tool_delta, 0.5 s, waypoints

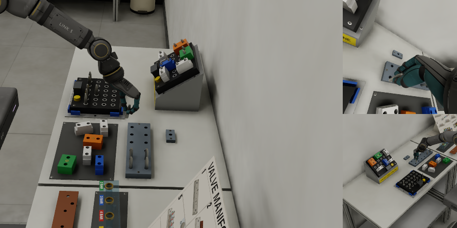R -70 798 1230, -7 99 12, 92 11 -37, 2, tips 12 32 104, 18 49 105, 4 44 104. Base. Camera 880, 4 55 84, 100 -8 0

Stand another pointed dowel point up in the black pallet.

R552399519511507500498t502505498i500495499m500500500 B500500500
